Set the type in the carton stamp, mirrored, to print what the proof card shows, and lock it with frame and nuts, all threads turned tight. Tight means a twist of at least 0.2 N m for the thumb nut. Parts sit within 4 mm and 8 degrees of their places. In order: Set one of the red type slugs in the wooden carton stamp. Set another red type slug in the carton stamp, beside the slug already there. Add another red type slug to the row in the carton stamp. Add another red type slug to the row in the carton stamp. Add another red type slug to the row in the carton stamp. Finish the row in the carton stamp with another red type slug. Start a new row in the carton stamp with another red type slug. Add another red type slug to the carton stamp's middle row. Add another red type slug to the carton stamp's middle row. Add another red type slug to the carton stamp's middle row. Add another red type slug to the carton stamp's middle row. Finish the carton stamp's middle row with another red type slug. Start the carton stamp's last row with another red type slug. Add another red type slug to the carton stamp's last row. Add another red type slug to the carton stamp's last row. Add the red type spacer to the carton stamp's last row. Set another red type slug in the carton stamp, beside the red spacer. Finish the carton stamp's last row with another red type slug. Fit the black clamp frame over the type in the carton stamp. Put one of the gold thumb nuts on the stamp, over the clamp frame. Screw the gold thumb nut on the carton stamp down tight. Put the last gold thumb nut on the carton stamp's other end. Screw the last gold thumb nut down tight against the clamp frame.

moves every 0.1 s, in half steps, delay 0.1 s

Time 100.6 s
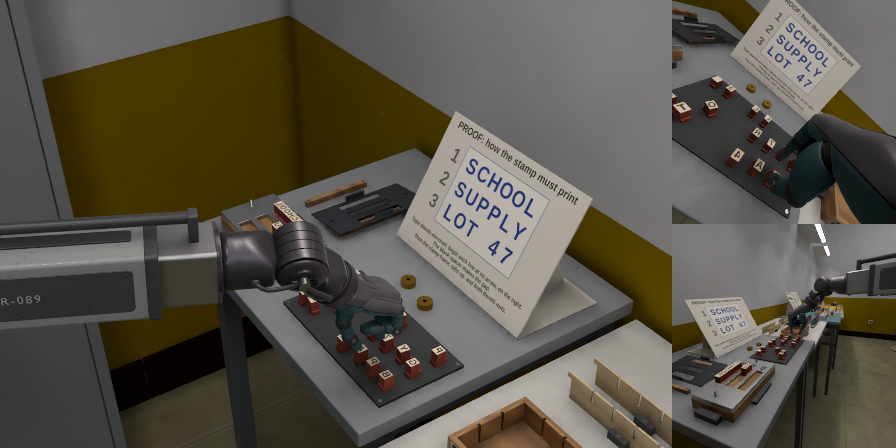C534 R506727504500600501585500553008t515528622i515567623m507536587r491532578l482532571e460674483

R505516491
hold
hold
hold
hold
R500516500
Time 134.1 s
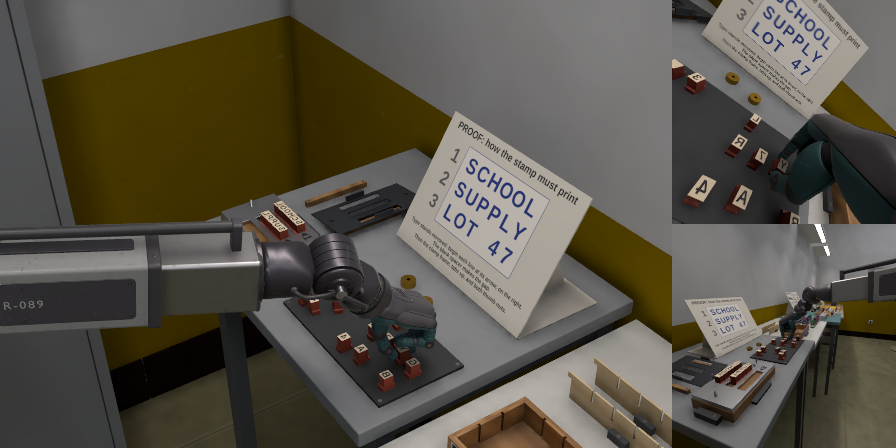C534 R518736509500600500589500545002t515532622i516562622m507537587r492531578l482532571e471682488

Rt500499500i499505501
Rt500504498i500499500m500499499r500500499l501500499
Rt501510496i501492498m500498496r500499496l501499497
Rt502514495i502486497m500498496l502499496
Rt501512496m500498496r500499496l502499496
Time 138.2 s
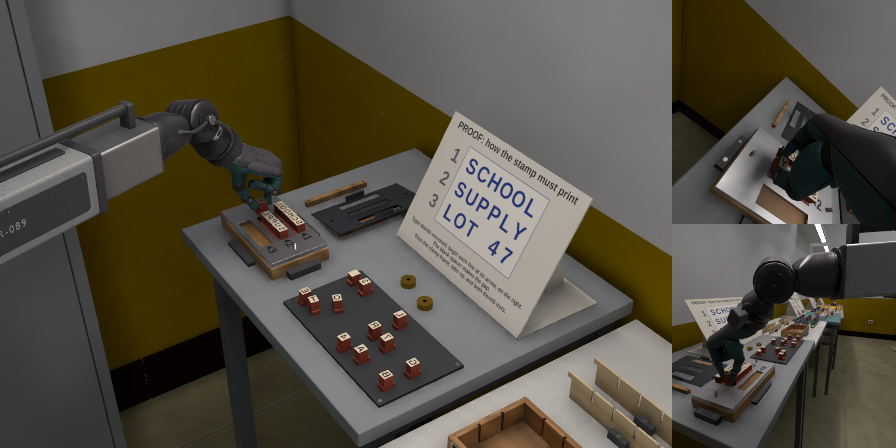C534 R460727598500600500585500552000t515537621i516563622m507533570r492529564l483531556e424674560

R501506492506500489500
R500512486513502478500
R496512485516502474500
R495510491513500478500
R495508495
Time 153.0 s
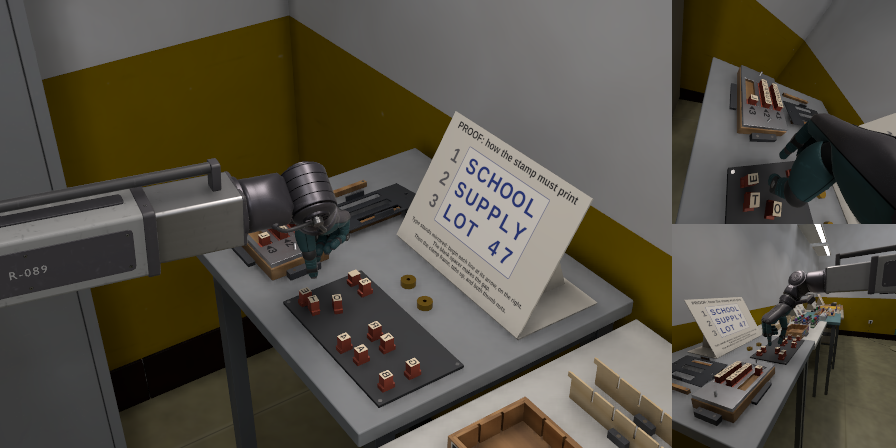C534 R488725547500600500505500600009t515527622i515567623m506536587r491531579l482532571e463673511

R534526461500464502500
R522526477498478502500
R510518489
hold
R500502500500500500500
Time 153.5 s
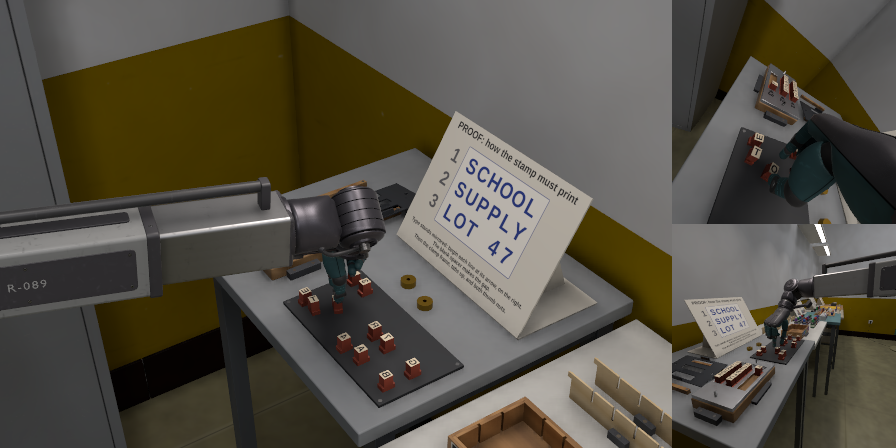C534 R494730539500600500481500598009t515527622i515567623m506536587r491531579l482532571e479677505

hold
hold
R502514500
R502528500500498500500
R502528500
R502516498
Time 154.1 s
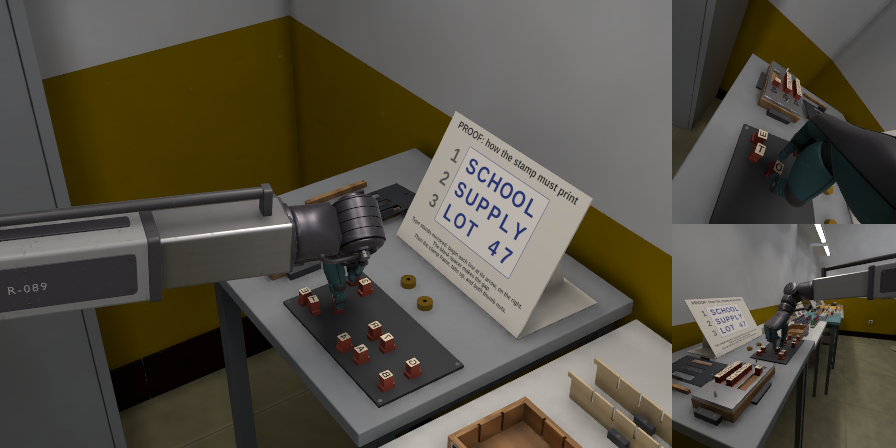C534 R494735540500600500480500598009t515527622i515567623m506536587r491531579l482532571e480681505

R502508498
R502504500t500503500i500497500
R502504500t500506500i501494499
Rt500506500
Rt500506500
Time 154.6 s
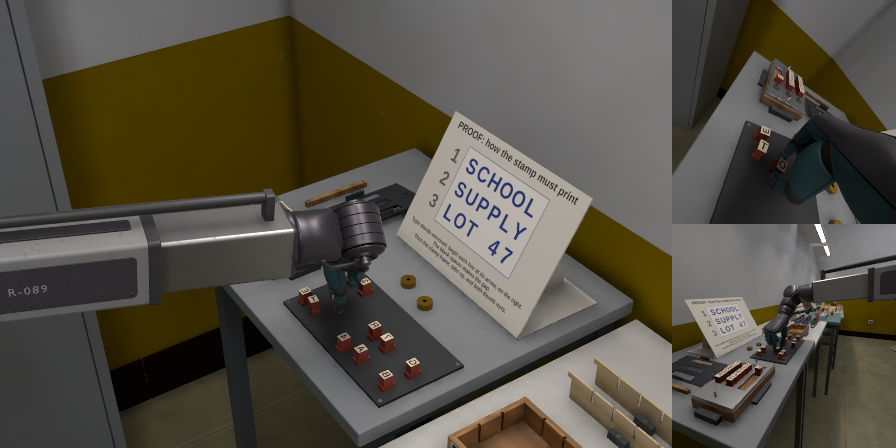C534 R494736540500600500480500598002t515532622i516562622m506536587r491531579l482532571e480682505

Ri500502501
Rt500503498m500500499r500500499
Rt501507497i501495499m500499497r500499497l501500498
Rt501512494i501489497m500498496r500499496l501499496
Rt501512495i501488497m500498496r500499496l502499496
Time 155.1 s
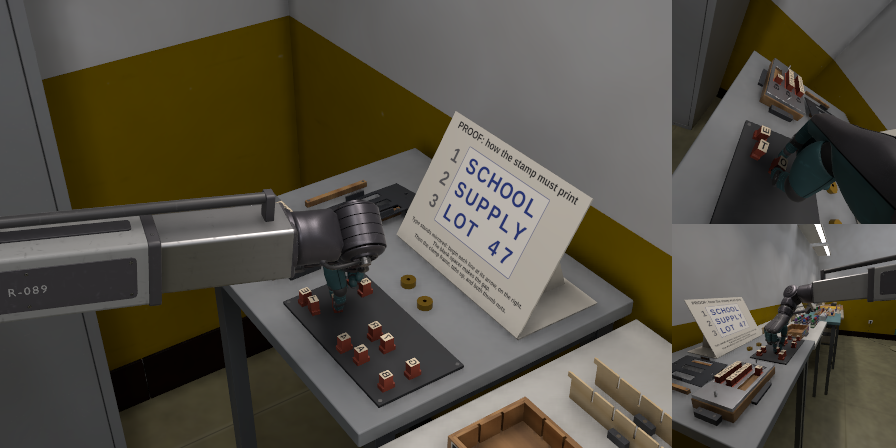C534 R494736540500600500480500598000t515536621i516563622m506536585r492531577l482532569e480682505

Rm501498496r500499496l502499496
Rt501511496i502488497m501498496r500499496l502500496
Rm500499496r500499496l501499496
R500498500m500499496r500499496l501499496
R500488500m500499496r500499496l500499496
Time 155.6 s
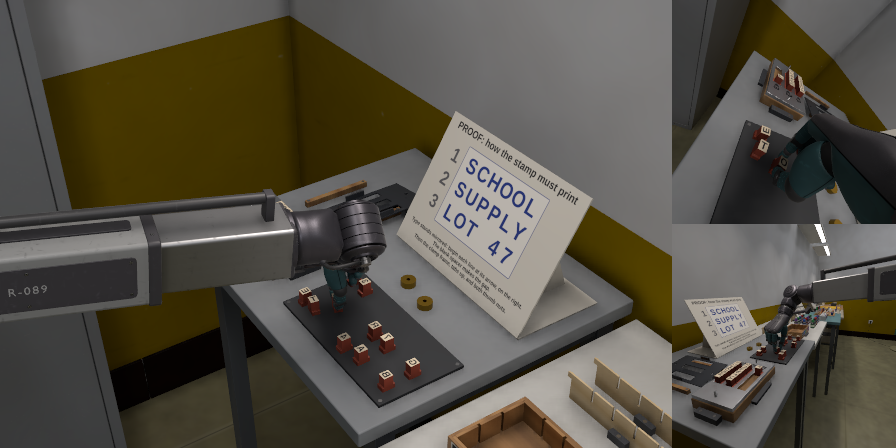C534 R494736540500600500480500598000t515537621i516563622m507533579r492529572l484530562e480682505

R500474500m500499496r500499496
R499460504500504500500m500499496r500499496
R496454514500510500500m500499496r500499496l501501499
R487466530500522500500
R481484548500534502500m500500497r500500497l500501499
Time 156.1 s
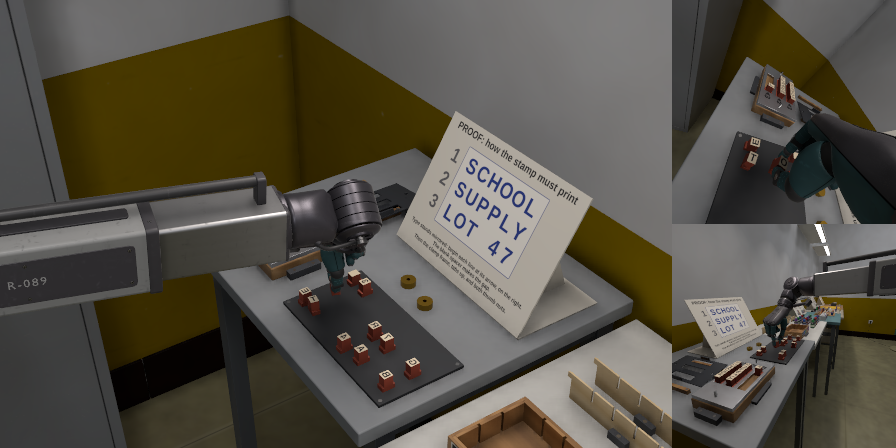C534 R493728542500600500486500599000t515537621i516563622m507531573r492528567l484530558e478676506

R472496565500546502500
R467498574500554500500
R458490577500558498500m500501498r500501498
R453482574500560498500
R445476569502560500500
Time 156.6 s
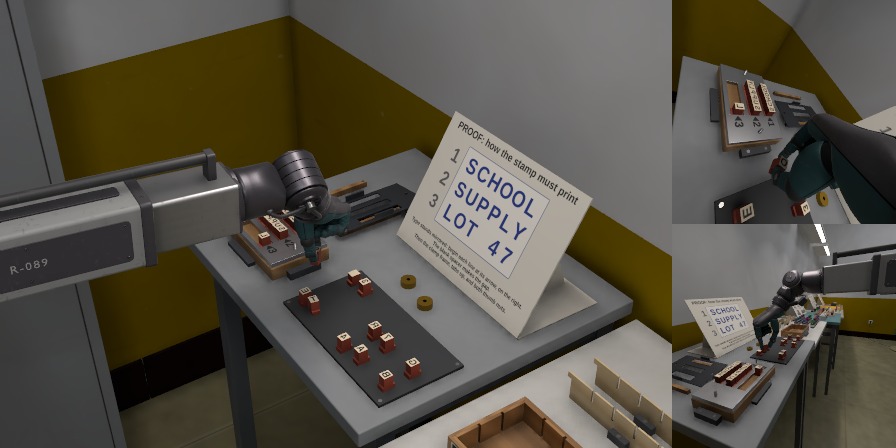C534 R485725560500600499530501595000t515537621i516563622m507532570r492528565l483531557e461673519

R440478566502558500500
R434486563500558498500
R431494559500558498500
R436498549500552500500
R448500539500542500500
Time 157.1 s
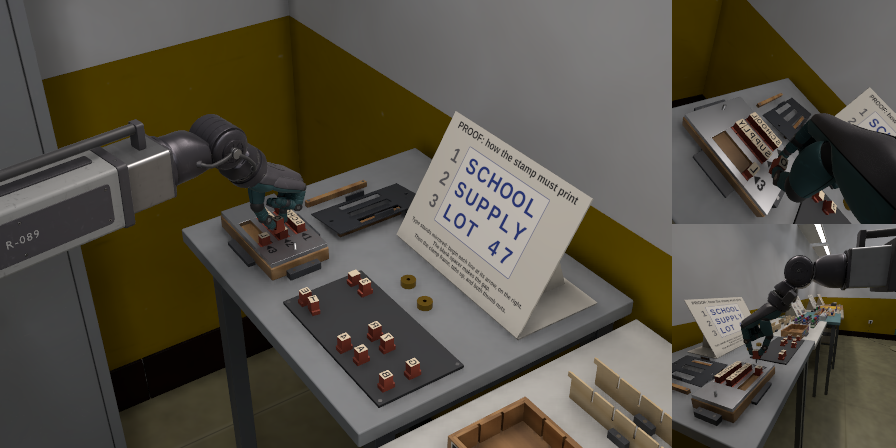C534 R468721576500600500574500567000t515537621i516563622m507533570r492529565l483531557e434670536

R466504525500528500500
R480510513500516500500
R493522505
R500532502
R502526498
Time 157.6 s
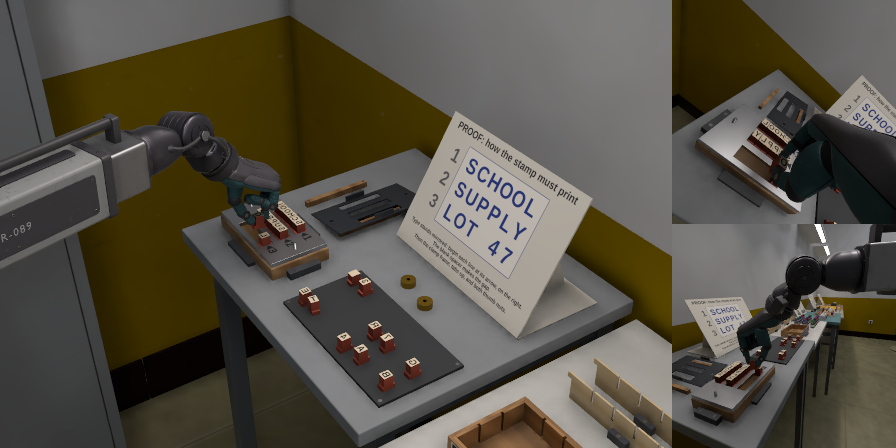C534 R461724581500600500585500553000t515537621i516563622m507533570r492529565l483531557e423671544

hold
R502500498
Rt502510497r499500498
R502500498502502498500
R501506492510500489500
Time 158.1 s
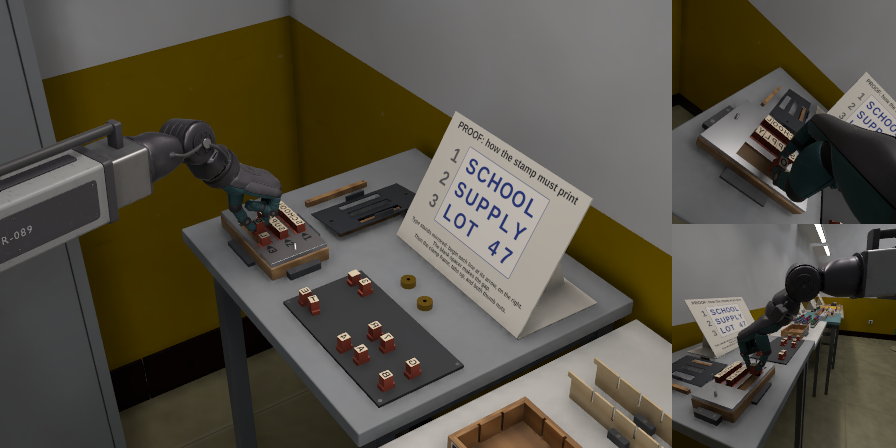C534 R461727581500600500585500553000t515536621i516563622m507533570r492528565l483531557e423674545

R500510488515498480500
R498512488515496478500
R495510491515498480500
R495508493
R495506495
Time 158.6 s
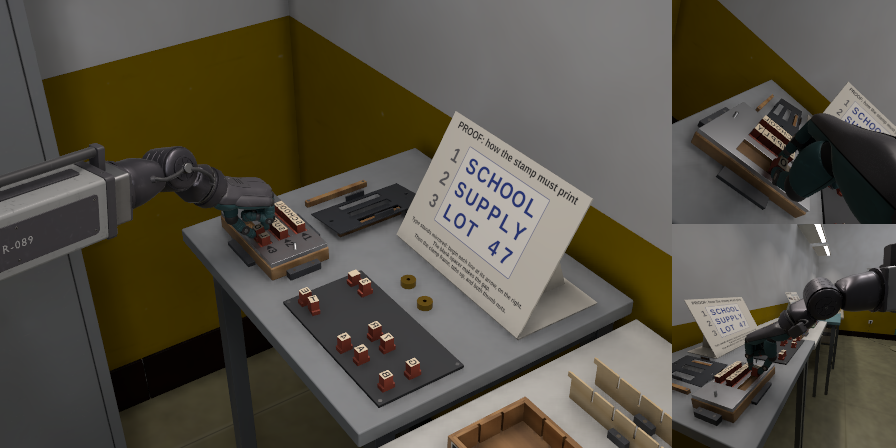C534 R460729580516598512582480553000t516536621i516563622m507533570r492528564l483531557e416680538

R502504498495500509500
R508506501487500518500
R512508504484500524500t501508497i502486497l501500500
R510510503484500524500
R508508501491500517500
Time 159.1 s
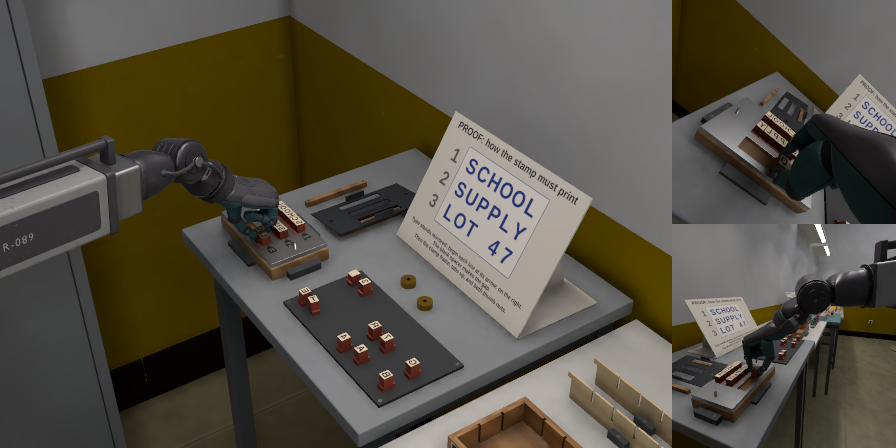C534 R461730580504600504584494554000t516538621i516564622m507533570r492528564l483531556e420679540

R504502501497500508500
hold
Rt500511496i501489497
Rt500508497i501491498
R500498498t500503499i500497499r500500499
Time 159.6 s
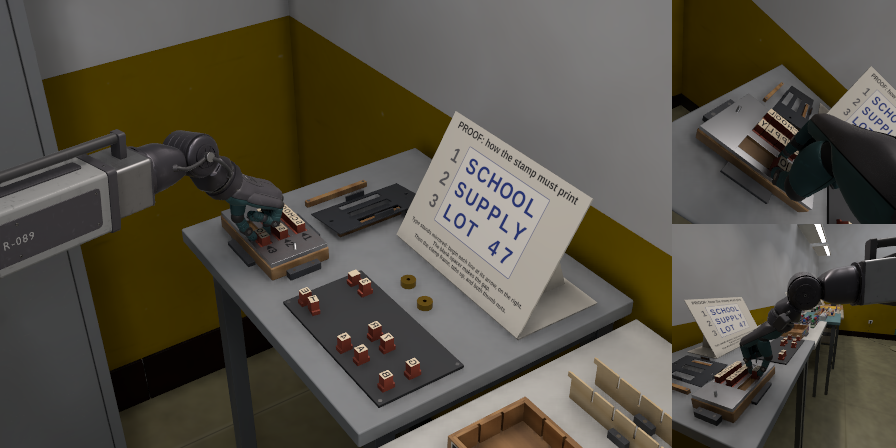C534 R461731580499600501584500554000t516536621i516562622m507533570r492528564l483531556e424677543

Rt500499500i501500500r500500501l500500501
Rr499500500l499500500
Rt500499500i501500500r500500499l501500500
Rt501499500i499500500r500500499l501500500
R500500498t501497500i499502500l501500500
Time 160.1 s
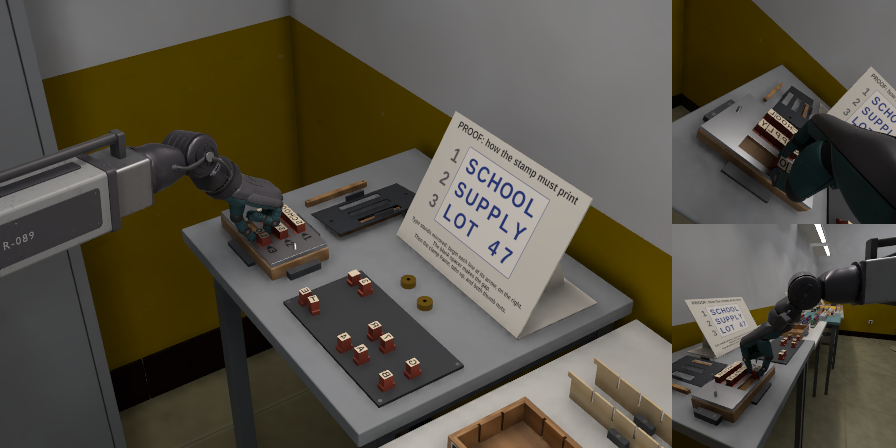C534 R461731580499600501584500554000t516534622i516565623m507533570r492528564l483531556e424677543

R499500496t500493500i499506500m500500504r500500503l500500502
R499500496t499492500i499508500m500501507r500499505l500500508
Ri499505500m499502512r500502509l500500507
R500500498i500501500m499502507r500502506l500501509
Rt500498500m500502506r500501504l500501506
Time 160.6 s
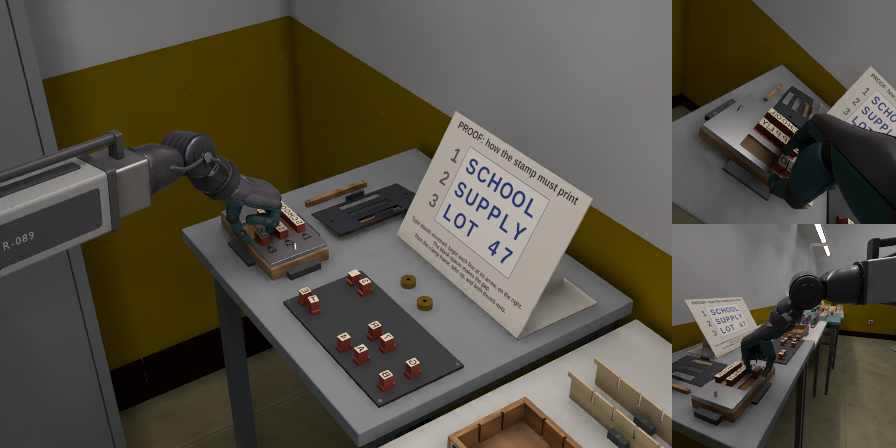C534 R460731580499600501584500554011t515527622i515572623m506534579r492529572l482531563e423677542

Ri500498500m500501503r499501503l500501504
Rm500501503r499501503
Rm500501503l500501502
R502498498m500501503r500501502l500501502
R502492498l500501502
R502484498m500501502
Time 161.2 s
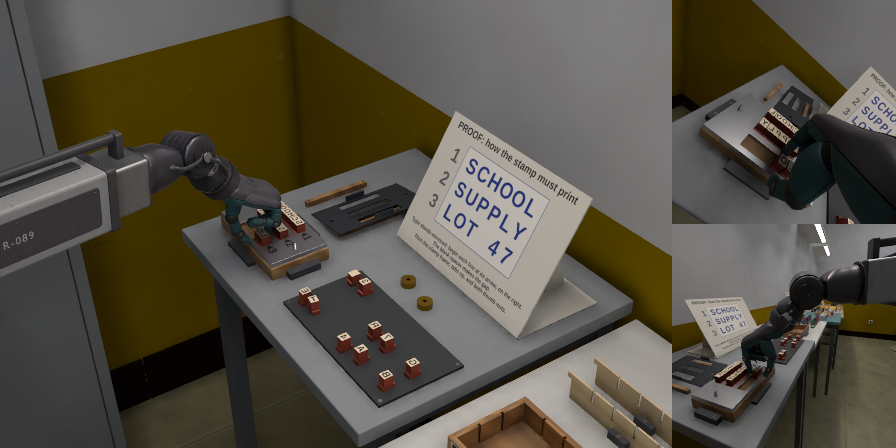C534 R460730580499600501584500554013t515525622i515570623m507536585r491531578l482532569e423677542

R502474498l500500502
R505470497
R513478484500502500500
R523490465500504500500t500501500i500501500
R539496439500508500500t500504500i500498500
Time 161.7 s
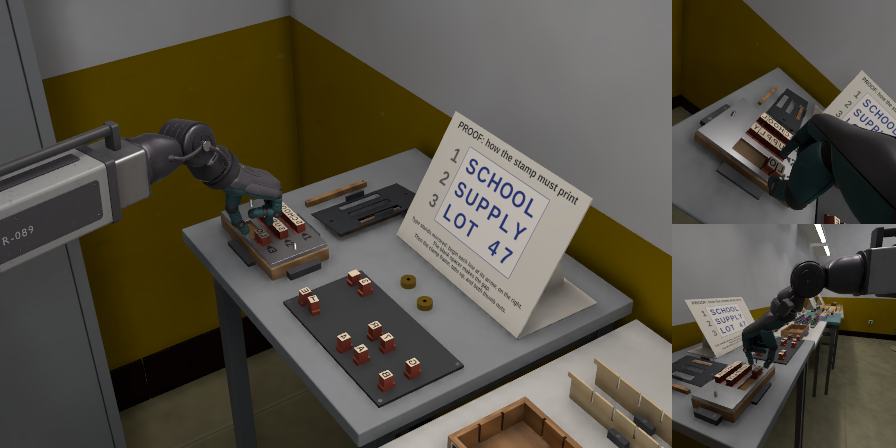C534 R461725577499600501585500553013t515525622i515570623m507537587r491531578l482532570e423673541

R552500419500510500500
R558500409498512500500
R558500407498512500500i500498500
R558500407498512500500t500503500i500498500m500499499r500500499l501500500
R556502409498512500500t500499500i500501500m499500500
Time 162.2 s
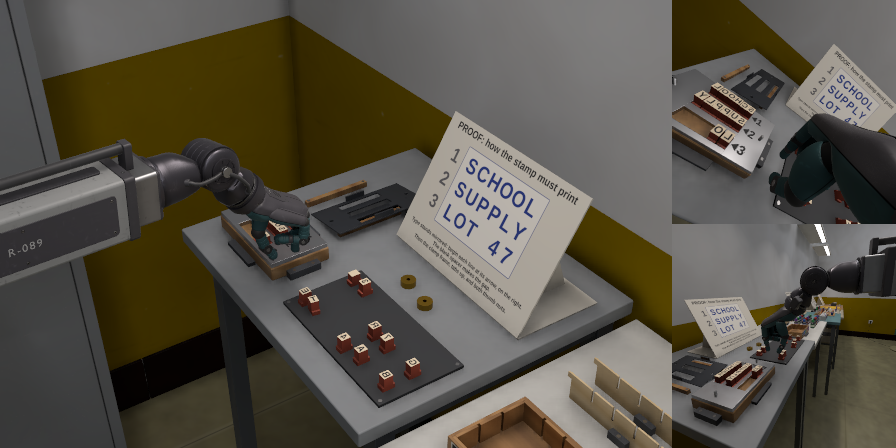C534 R474725556499600501589500545008t515529622i515567623m507537587r491531578l482532570e431672526

R550510422498512500500t500499500i500501500
R542520437498510498500t500504499i501496499m500500499
R528526460t500500501i500501500m500500501
R516528476t500499500
R508518489500502500500t500504499i500498500m500499499r500500499l500500499
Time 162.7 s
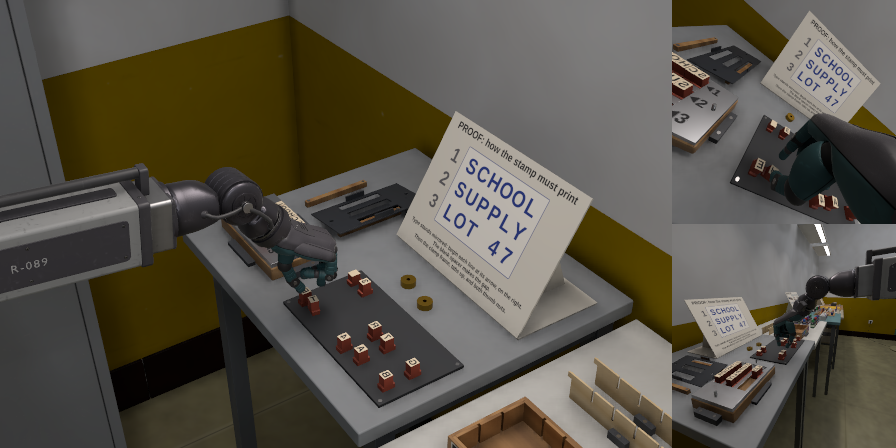C534 R484729540500600501592500538006t515531622i516566622m506537587r491531578l482532570e439675513

Rt501511496i501490498m500498496r500499496l501499497
Rt501514495i502487497l502499496
Rt499494502i499505501m500501501r500500501l500501502
Rt499487503l500501502
Rm500501503
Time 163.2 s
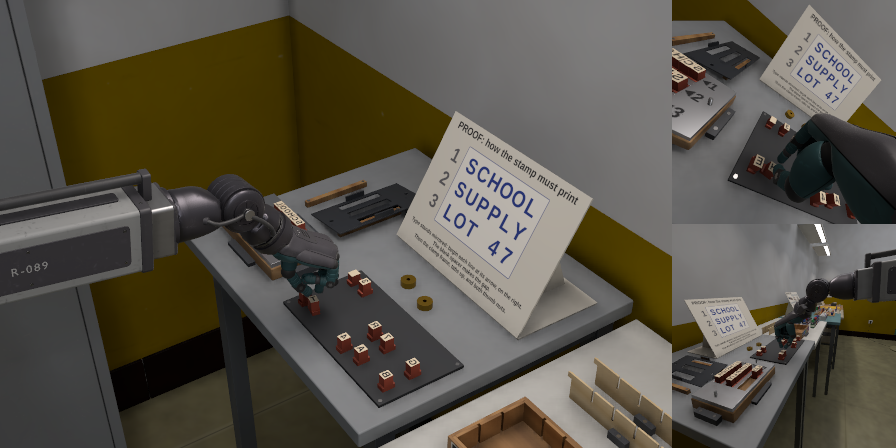C534 R485730539500600501593500537000t515536620i516562622m506536585r492531577l482532568e439677512

Rt500494501l500501502
hold
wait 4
R502502502t500502500i500497500
R500506502t501507498i501492499m500499498r500499497l501499499
R500516502t500502500i500498500m500501500r500500499l501500500
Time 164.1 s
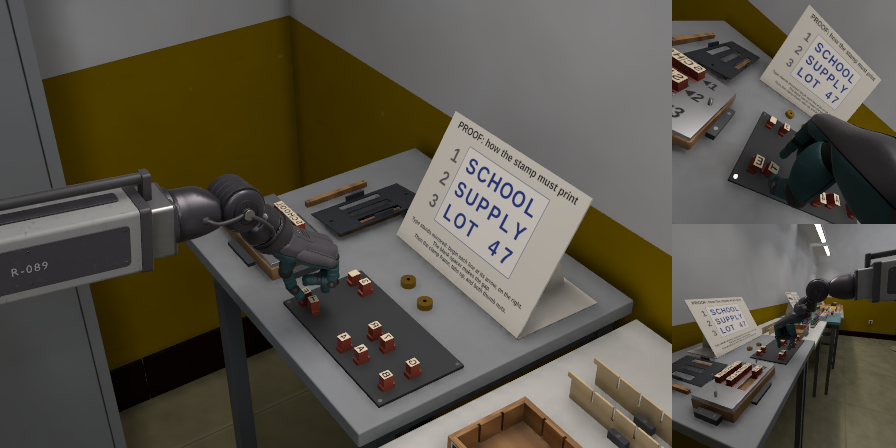C534 R485730539500600501593500537009t515527622i515566623m506536587r491531578l482533570e439677513

R502526500i500502500m500501500l500500501
R502524500r500500501
R502514498i500502500
R502508498
Rt500502500i500498500
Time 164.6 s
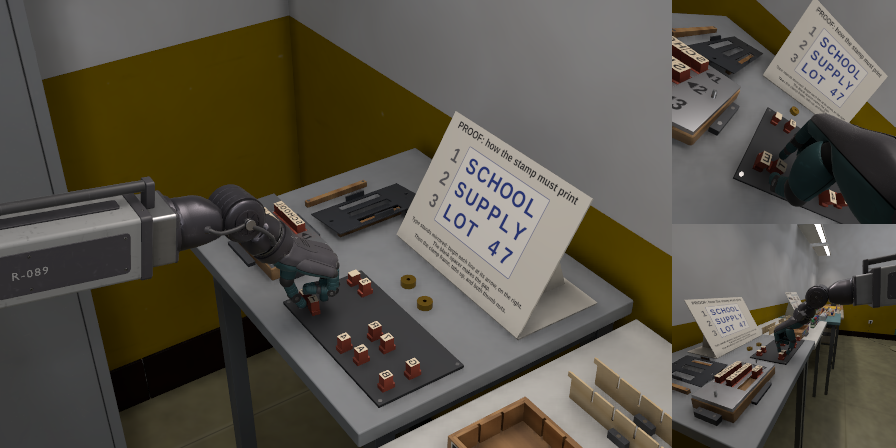C534 R485735539500600501593500537008t515529622i515566623m506537587r492531579l481532571e439681513

R502502500t500505500i500495499
R502502500t500505500i501492499
Rt500505500
Rt500504500
Rt501504498i500502500m500499499r500500499l501500499
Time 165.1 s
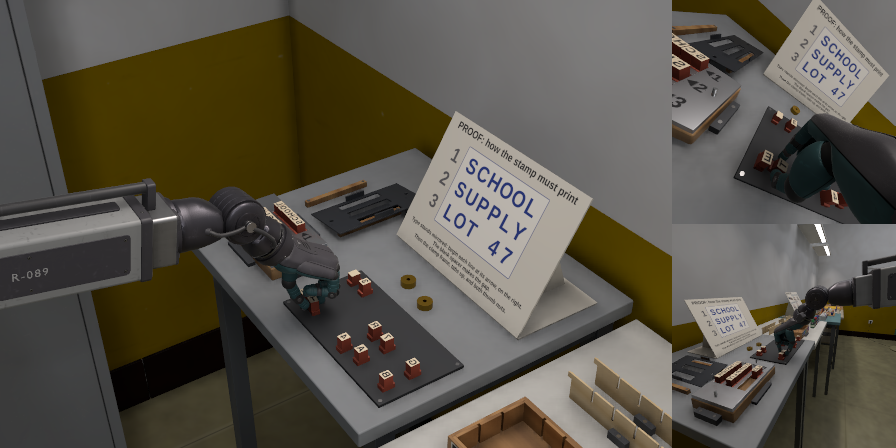C534 R485736539500600501593500537000t515533622i516560622m506537587r492531579l482532571e439681513

Rt501510496i500497499m500498496r500499496l501500497
Rt501514494i501491497l502499496
Rt501510496i502488497m500498496r500499496l502499496
Rt501509497i502487497m501498496r500499496l502499496
Rm501499496r500499496l501499496
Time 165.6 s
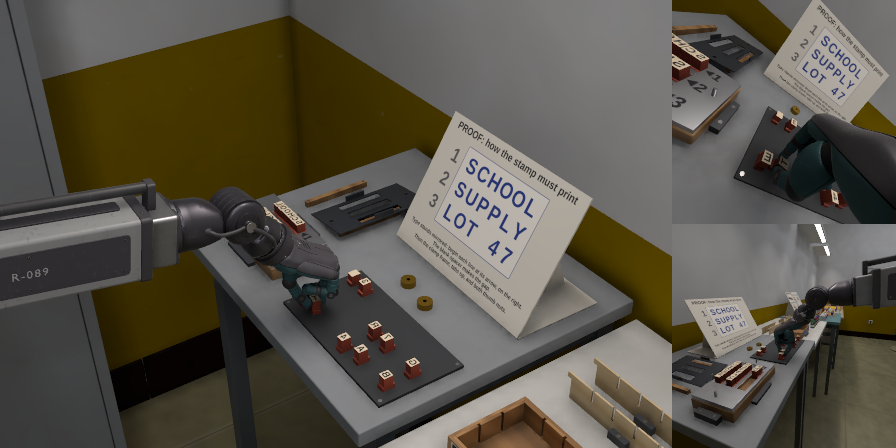C534 R485736539500600501593500537000t515537621i516561622m506535583r492530575l483531567e439681513

Rt501512496i502486496m500499496r500499496l501499496
R500498498t502515495i502487496m500499496r500499496l501499496
R500488498m500499496r500499496
R502474500m500499496r500499496l500500498
R502464500498502500500i502486496m500499496r500499496
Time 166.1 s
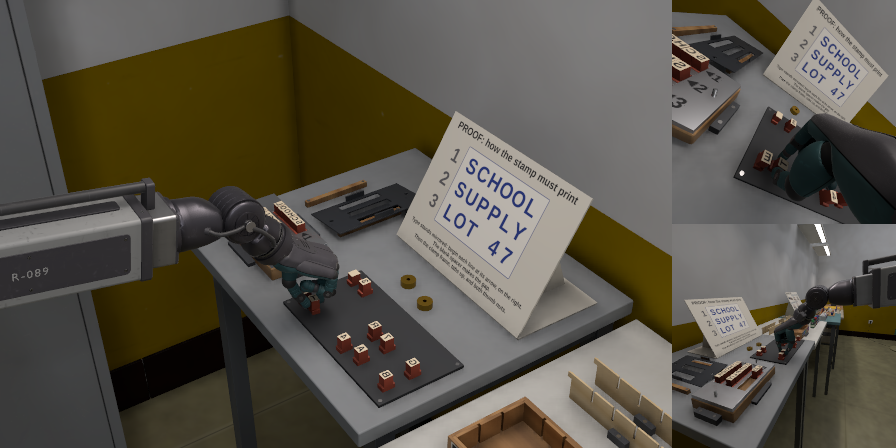C534 R485734539500600501593500537000t515537621i516560622m507533576r492528569l484530560e439679513

R504462499498508500500m500499496r500500496l500501499
R513476496500532502500
R523492495500560502500m500500497r500500497l500501499
R529500496500578500500
R527500496500576498500
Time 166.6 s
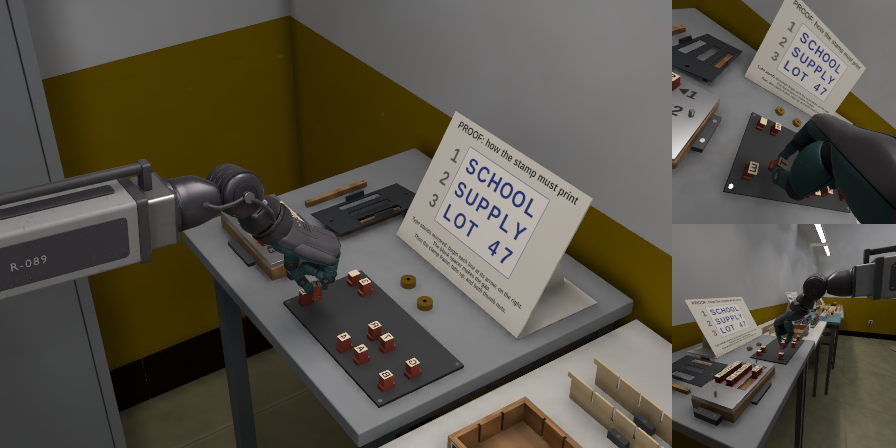C534 R487728539499600500599501516000t515537621i516561622m507532571r492528566l483531558e439675517

R519500497498552498500r500501498l501500500
R510500499498524500500
hold
hold
hold
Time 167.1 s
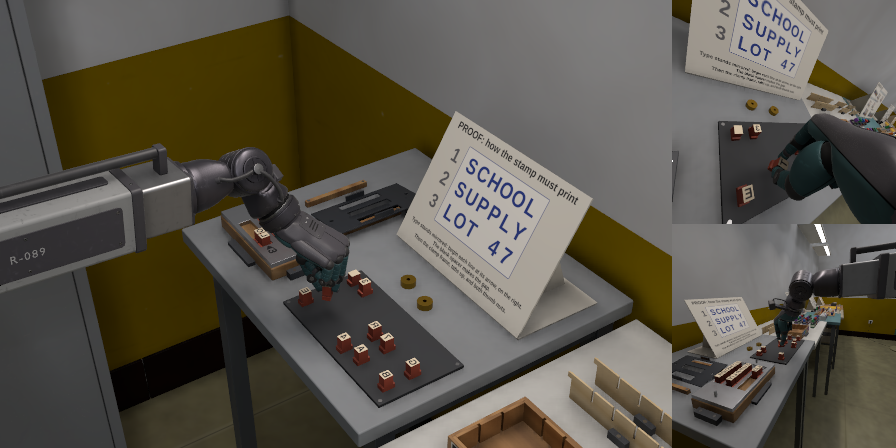C534 R491728538500600500597500477000t515537621i516561622m507532570r492529565l483531557e442675526

R502514498
R500524498500502500500
R500530500
R502530500
R502524498
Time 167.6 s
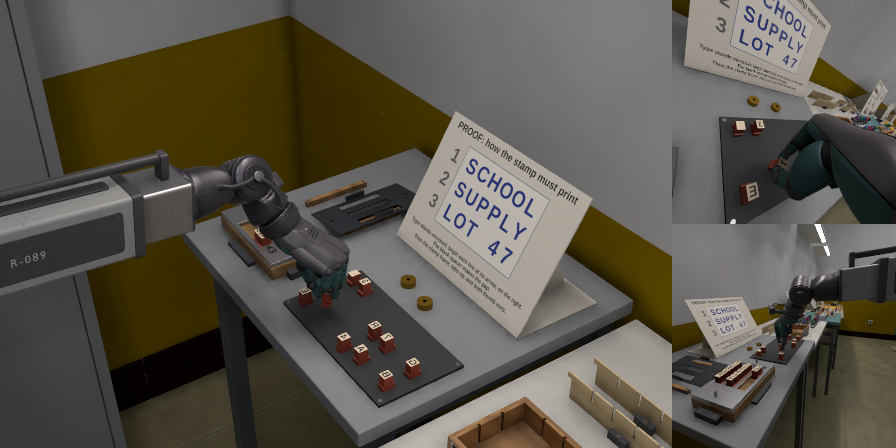C534 R490732538500600500597500477000t515537621i516561622m507532570r492529565l483531557e442678527

R502516498
R502508500
R502506500
hold
hold
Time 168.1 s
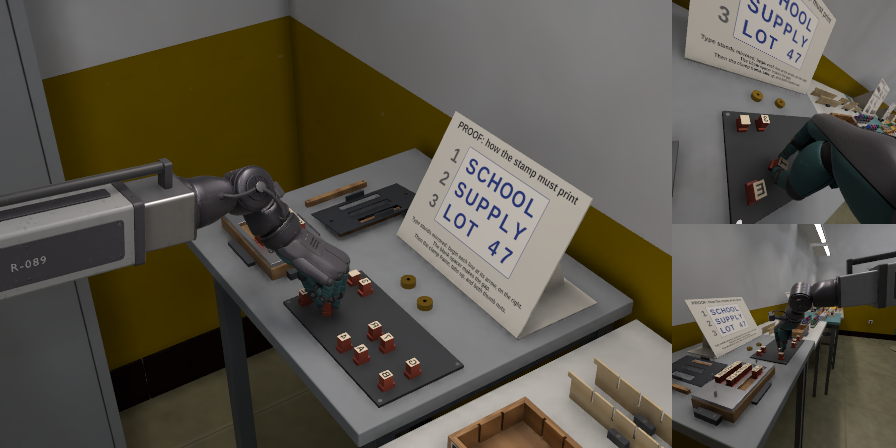C534 R490736538500600500597500477000t515537621i516561622m507532570r492529565l483531557e442682527

Rt501510497i502489497
Rt500503499i500496499
Rt500500499i500501500r500500501
Rt500500499r500500501
Rt500500499i500501500r500500499
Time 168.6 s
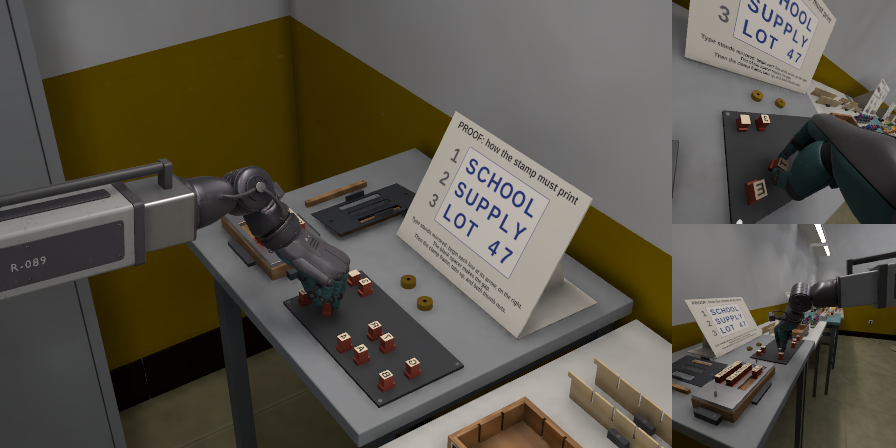C534 R490736538500600500597500477000t515536622i516561622m507532570r492529565l483531557e442682527

Rt500499500i500501500r500500499
Rt500497500i499503500
Rt500491501i499507501m500500504r500500503l500500502
Rm500501507r499501505l499500508
Ri500503500m500500509r499501505l499500506
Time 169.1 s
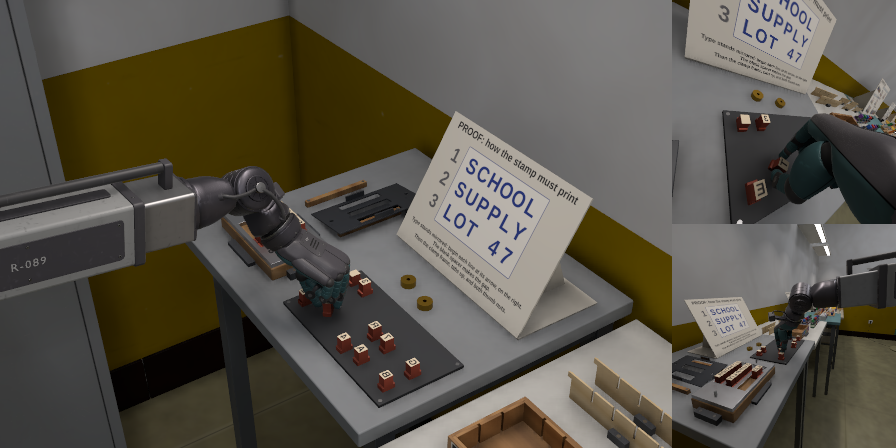C534 R490736538500600500597500477002t515532621i515565622m507532571r493529566l483531557e442682527

Rm500503510l499502507
Rr500501503l500501506
Rm499503505r500501503l500501506
Rm499501503r500501503
Rm500501503r499501503
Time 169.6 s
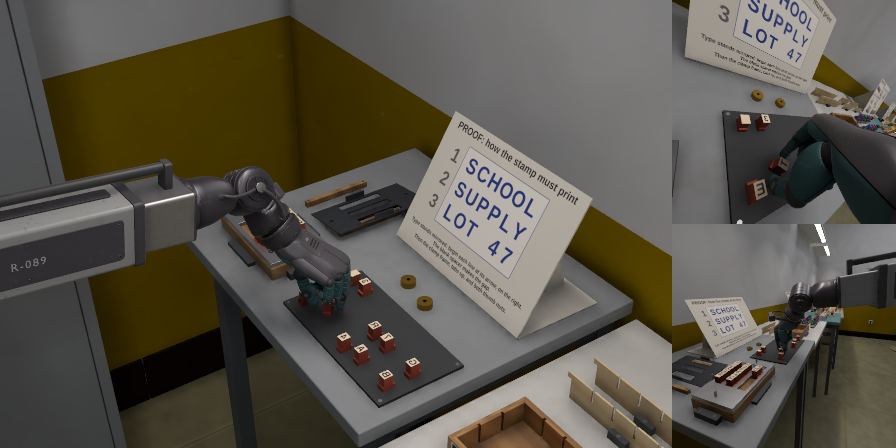C534 R490736538500600500597500477010t515526622i515568622m507535583r492530574l482531567e442682527

Rr499501503l500501502
Rm500501502l500501502
Rt500497500i499503501
R500494498
R500488500i500503500
R500476500
R500470500500498502500
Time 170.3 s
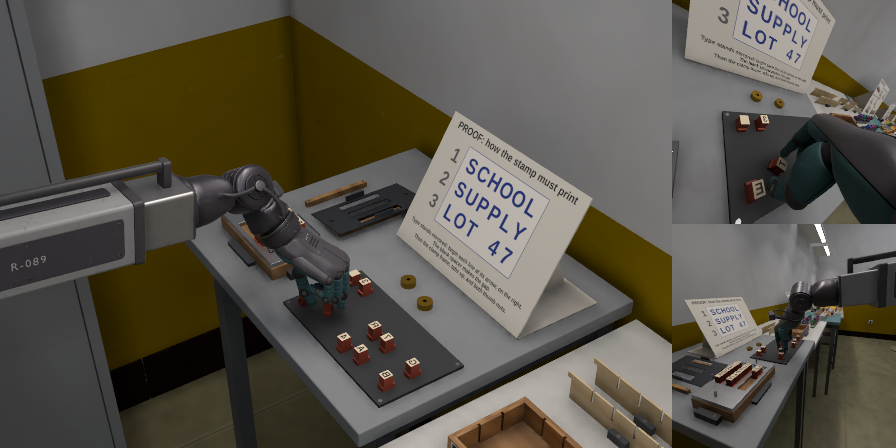C534 R490734539500600500597500477016t514523622i515572623m506536587r491532578l481532570e442679527

R500474498500484502500
R502484498500466500500t501503500i500496500
R502492498500440500500t501504499i500493499
R502498500500418500500t501508498i501489498m500499498r500499498l501500499
R504500499502408500500t500502500i500499500m500500499r500499500l501500501
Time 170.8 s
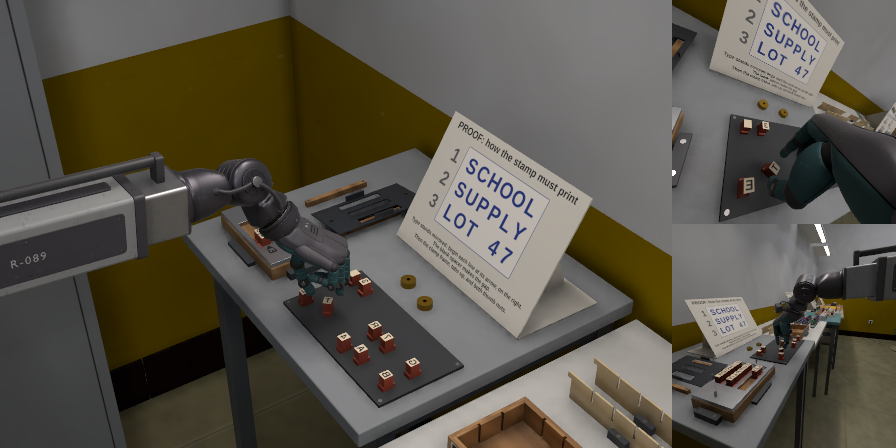C534 R490729539499600499600501509010t515526622i515567623m506536587r491532578l481532570e442676518

R504498499502404500500t500503500i500498500r500499499l501500500
R506498499502404498500t501506498i501494499m500499497r500499497l501499498
R506498499504404499500t500499500i500502500m500500501r500501500l501500501
R504500499504404501500r500500501
R504500499502410502500
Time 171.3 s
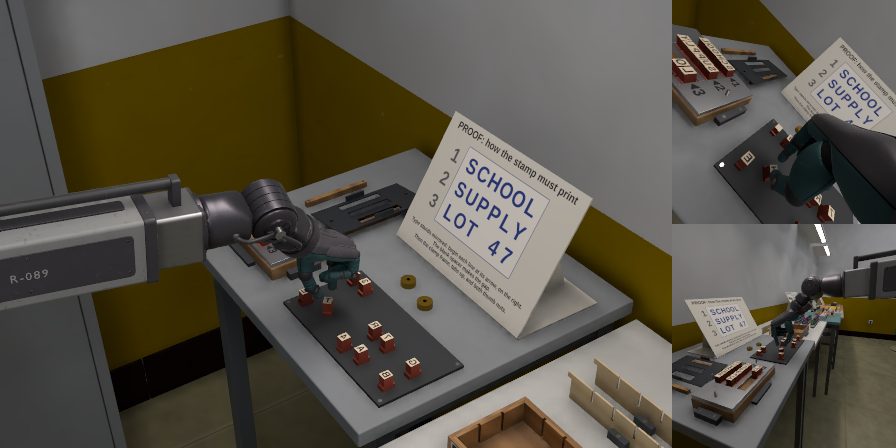C534 R490729538501600499566501575001t516532620i516561622m506536585r491531576l482532569e452676506

R504502499502436502500
R504504501502466502500
R500504500
Rr500500499
hold
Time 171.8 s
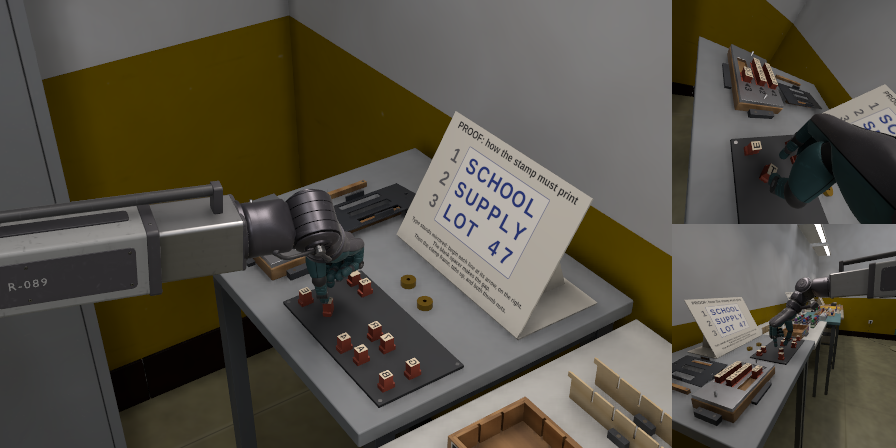C534 R491730539500600499523500597009t515528621i515567623m506536587r491531579l482532571e464677503

hold
R501506496500496500500
R499510494502492500500
R501520496
R500526498500498500500
R502522500
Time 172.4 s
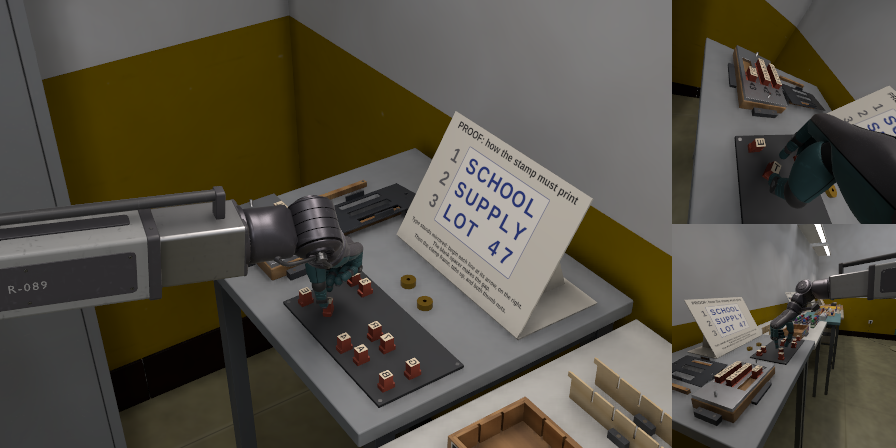C534 R490732538500600500520500598009t515528621i515567623m506536587r491531578l482532571e465679502

R502514500
R502508498
Rt500501500i500502500
R502502500t500504500i500499500
R502502500i500495500
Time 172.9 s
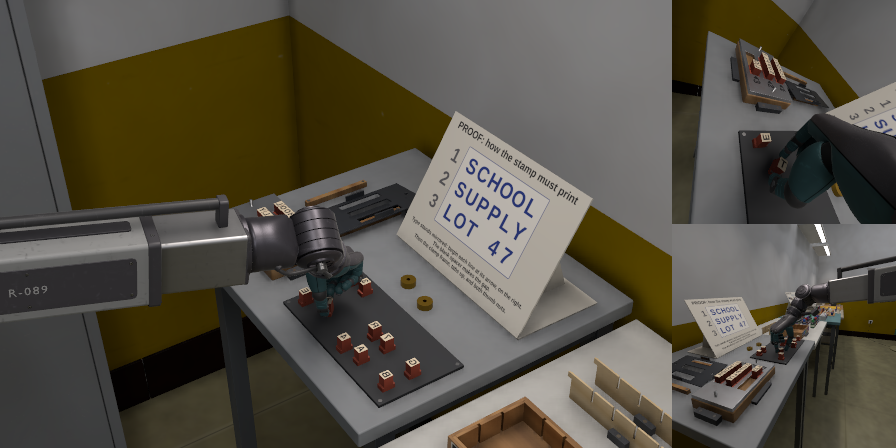C534 R490736538500600500520500598009t515528621i515567623m506536587r491531578l482532571e465682502

Rt500504500i501492499
Rt500503500
Rt500503501i500499500
Rt500501500i499505501
Rt500506498i500498500m500499498r500499497l501500498
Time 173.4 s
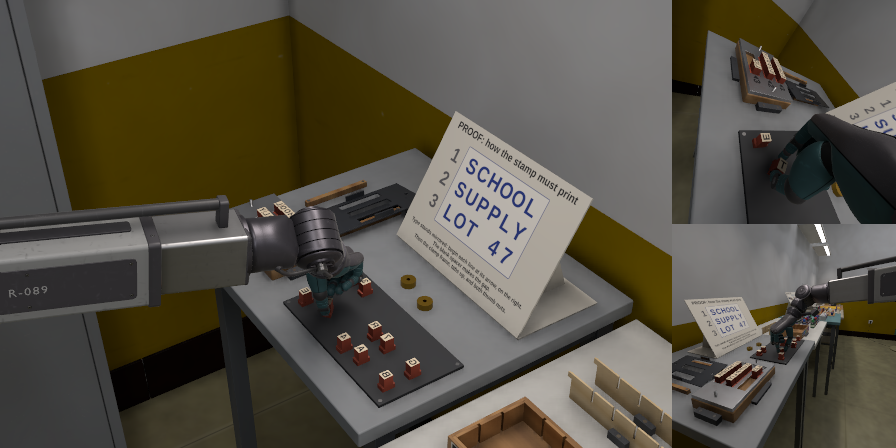C534 R490736538500600500520500598002t515532622i516562622m506536587r491531578l482532571e465682502

Rt501514495i502487497m500498496r500499496l501499496
Rt501515495i502484496m500498496r500499496l502499496
Rt501515495m500498496r500499496l502499496
Ri502486496m500498496r500499496l502500496
Rt502514495m500499496r500499496l501499496
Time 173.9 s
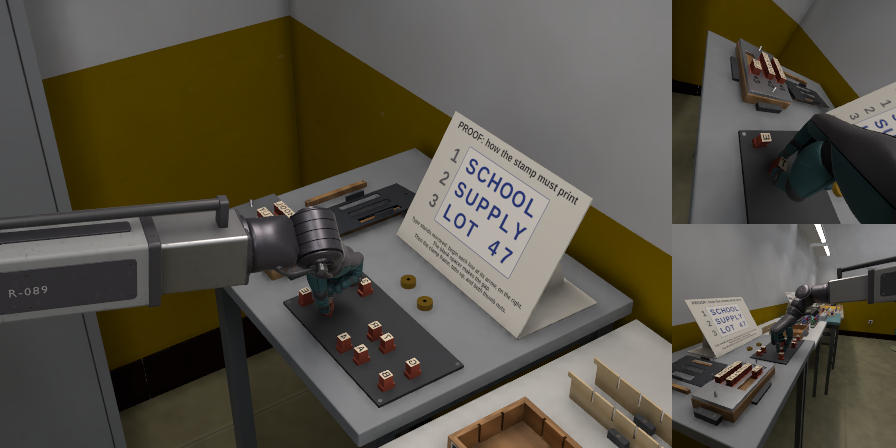C534 R490736538500600500520500598000t515536621i516562622m506534583r492530575l483531566e465682502

R500488500m500499496r500499496l501499496
R500472500m501499496r500499496l501500497
R499458506500502500500m501499496r500499496
R496456516500506502500m500499496r500499496l500501498
R491468535500514502500m500499496r500499496
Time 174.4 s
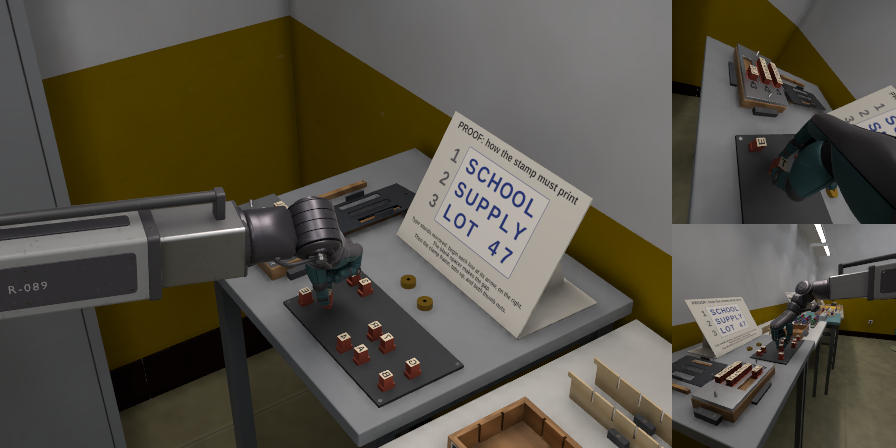C534 R490731538500600500521500598000t515536621i516562622m507532576r492529569l484530560e465678502

R484486554500524500500
R475496571500532500500m500500497r500500497l500501498
R468498582500536500500
R463488584500538500500
R458478581502540498500m500501498r500501498
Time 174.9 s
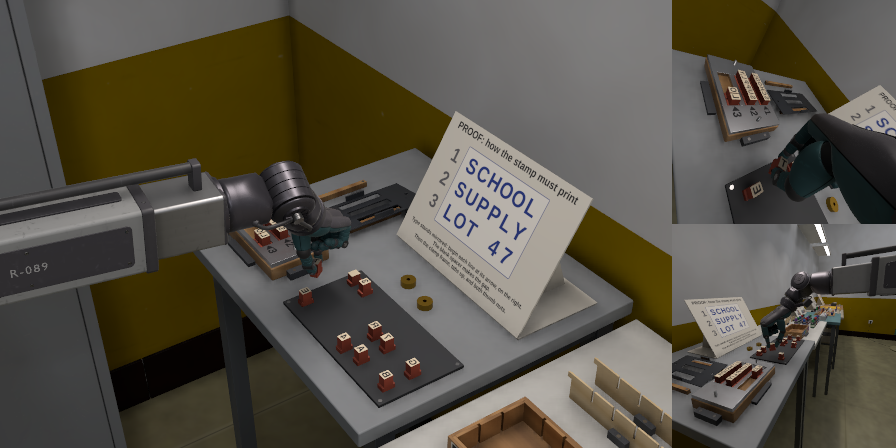C534 R485727553499600499542501591000t515536621i516562622m507532572r492528565l483531557e455674515

R450476578502540498500
R443480574500540500500
R437488570500538500500
R434496565502538500500
R439500556502534500500
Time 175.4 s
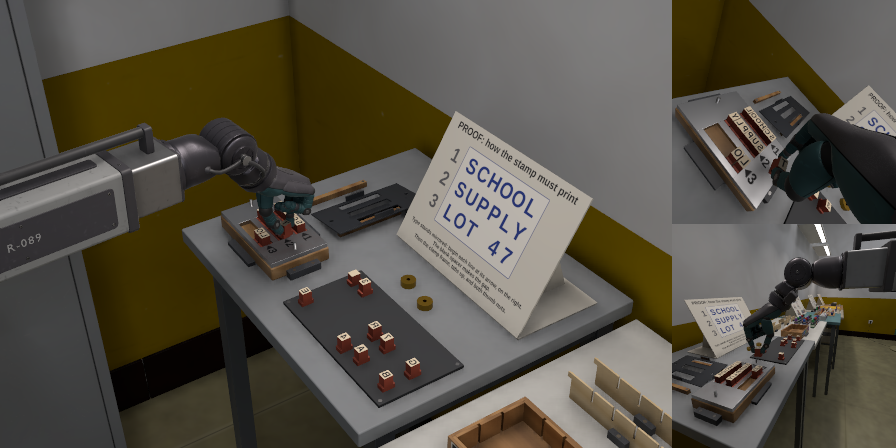C534 R469722575500600500573500568000t515536621i516562622m507533570r492529564l483531556e431670539

R449500545500528500500
R465504529500520500500
R482510515500512502500
R493522505
R500532500
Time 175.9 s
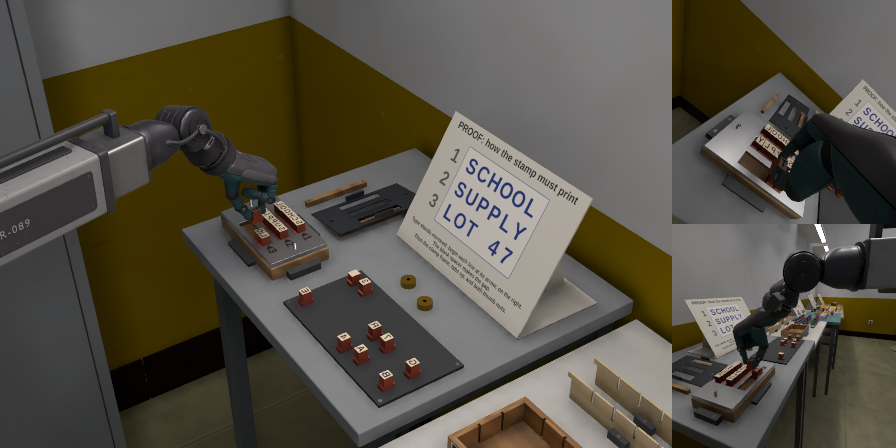C534 R459722584500600500585500553000t515536621i516562622m507533570r492529564l483531556e422670547

R502524498
hold
hold
R501508494508502489500t503515494r500500498
R502514488513502478500
